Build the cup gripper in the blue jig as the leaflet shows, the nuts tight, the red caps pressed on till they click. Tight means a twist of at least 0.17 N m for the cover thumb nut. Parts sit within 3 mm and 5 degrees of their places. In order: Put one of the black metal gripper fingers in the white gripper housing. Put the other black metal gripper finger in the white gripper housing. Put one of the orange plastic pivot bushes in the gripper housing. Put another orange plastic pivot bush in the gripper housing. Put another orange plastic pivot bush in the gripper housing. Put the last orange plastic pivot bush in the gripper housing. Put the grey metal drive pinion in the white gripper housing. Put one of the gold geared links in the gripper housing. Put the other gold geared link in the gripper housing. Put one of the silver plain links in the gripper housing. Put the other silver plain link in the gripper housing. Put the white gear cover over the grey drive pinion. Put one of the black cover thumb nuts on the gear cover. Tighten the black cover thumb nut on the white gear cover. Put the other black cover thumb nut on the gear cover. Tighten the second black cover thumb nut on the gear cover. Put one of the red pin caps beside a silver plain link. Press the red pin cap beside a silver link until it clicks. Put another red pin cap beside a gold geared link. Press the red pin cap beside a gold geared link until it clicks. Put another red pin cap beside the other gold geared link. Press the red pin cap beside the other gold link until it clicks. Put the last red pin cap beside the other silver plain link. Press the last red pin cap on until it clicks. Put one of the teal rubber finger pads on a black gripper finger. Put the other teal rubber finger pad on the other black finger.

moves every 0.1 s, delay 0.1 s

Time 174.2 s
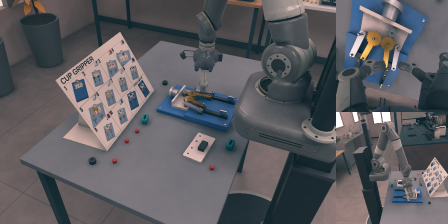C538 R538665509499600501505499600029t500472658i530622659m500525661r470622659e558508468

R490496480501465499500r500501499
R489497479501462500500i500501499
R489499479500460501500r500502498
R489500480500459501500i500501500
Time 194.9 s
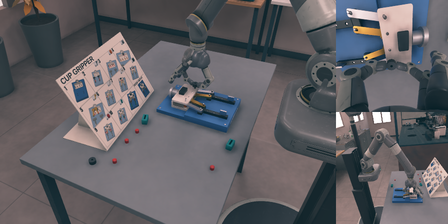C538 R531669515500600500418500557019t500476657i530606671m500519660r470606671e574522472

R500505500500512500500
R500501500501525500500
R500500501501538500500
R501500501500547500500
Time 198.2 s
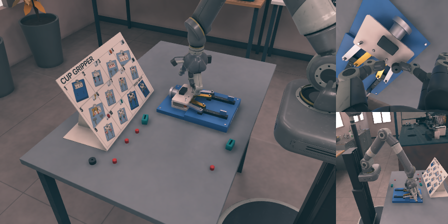C538 R530670511500600501482499598033t500472658i530621660m500529661r470622659e566522464

R510501498i500503497m500494498
R510501497m500493498
R512500497m500492498
R512500501m500491497
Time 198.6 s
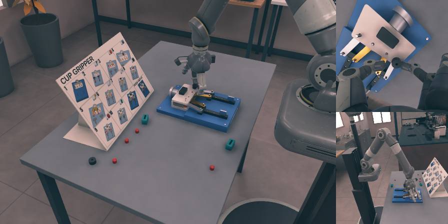C538 R534670512500600500482500598034t500472658i530625657m500530661r470622659e568521465

R506500515
R499500528m500495498
R492500521m500502500
R489500505m500504501
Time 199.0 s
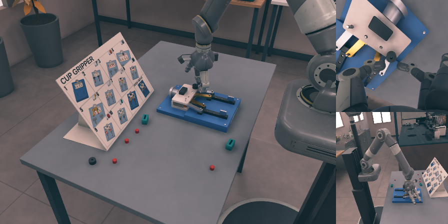C538 R536670518500600500482500598025t500472658i530625657m500521659r470622659e569522468

R488499496
R485500494m500502501
R483500496
R485500500t500504499
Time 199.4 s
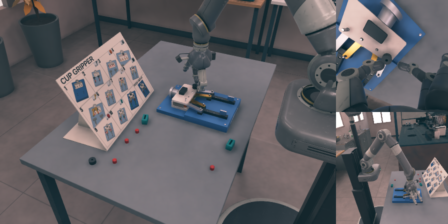C538 R534670518500600500482500598032t500469659i530625657m500525659r470622659e568523468

R489500504t500506499
R490500505t500507498
R488500504t500508498
R488500500t500509497
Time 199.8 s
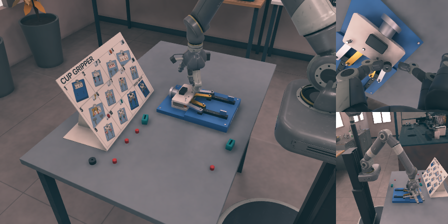C538 R528671517500600500482500598034t500468659i530625657m500525660r470622659e565525467

R496500487
R504500473
R509499479t500499500
R512499494t500497501
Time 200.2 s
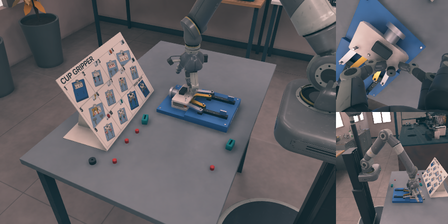C538 R526671512500600500483500598026t500476657i530625657m500525660r470622659e564523464

R511500503
R512501504t500498501
R512501502
R510501500t500499500m500495499
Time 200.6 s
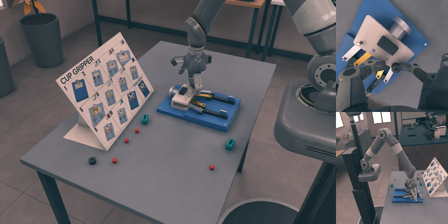C538 R530670511500600501482499598032t500473658i530625657m500529661r470622659e566522464

R510501498
R510501497m500493498
R512501497m500492497
R512500499m500491497
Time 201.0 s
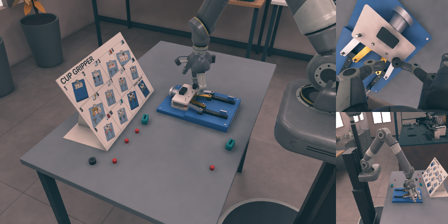C538 R534670512500600501482499598034t500473658i530625657m500530661r470622659e568521465

R508500499
Rm500495498
Rm500501500
R500500501m500503501
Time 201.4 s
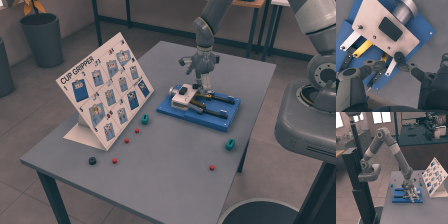C538 R537671511500600500483500598025t500473658i530625657m500522658r470622659e570520465

Rm500504502
hold
R499499509
R497499524
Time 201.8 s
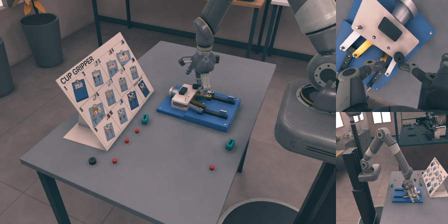C538 R537671511500600500483500598029t500473658i530625657m500525660r470622659e570520465

R494500526
R490501512
R488500499
R487499495
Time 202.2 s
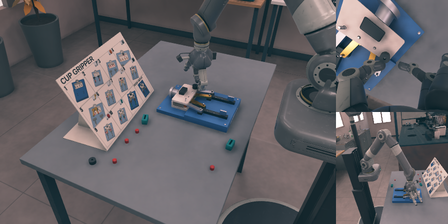C538 R535671520501600500483500598030t500472658i530625657m500525660r470622659e568523469

R484500495
R483500497
R487501501t500505499
R490500505t500506499
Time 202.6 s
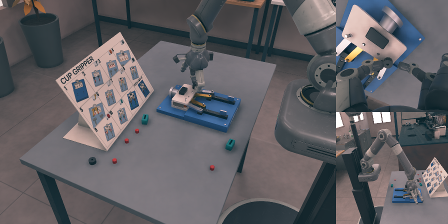C538 R531670517500600500482500598034t500468659i530625657m500525660r470622659e567524467

R489500505t500507498
R486500503t500509498
R490500494t500509497
R500499478t500507497
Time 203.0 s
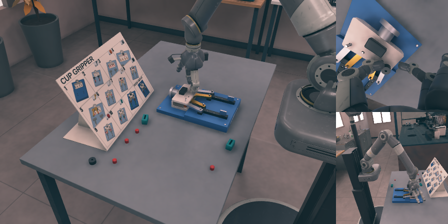C538 R526671517500600500482500598031t500470659i530625657m500525660r470622659e564525467

R508499473t500501499
R511499486t500497501
R512500500
R511501505
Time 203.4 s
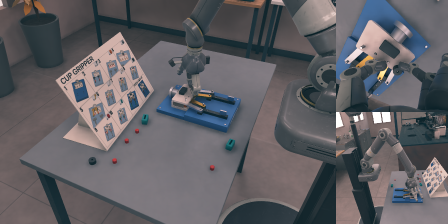C538 R528670510500600501482499598028t500475657i530625657m500526661r470622659e565522463

R513501504m500498499
R511501501t500499500m500496499
R509501499m500495498
R509501497m500494498
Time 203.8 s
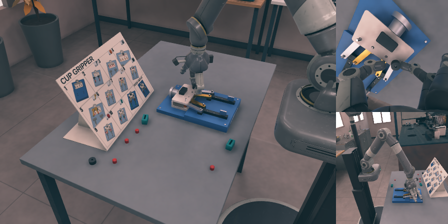C538 R531670512500600501482499598033t500473658i530625657m500530661r470622659e567522464

R511500496m500493498
R513500498m500492497
R510500508m500491497
R502500523
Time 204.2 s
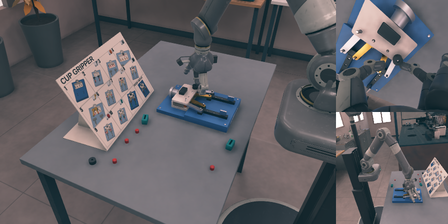C538 R536670512500600500483500598031t500473658i530625657m500527661r470622659e569520465

R495500526m500500501
R489501513m500503501
R488500500m500504501
R487499495e498501499
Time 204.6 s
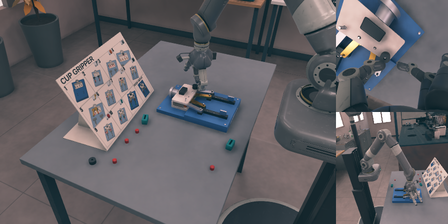C538 R535671519501600500483500598028t500472658i530625657m500523659r470622659e568523469

R484500495
R483500498
R487501501t500505498
R489500505t500506498
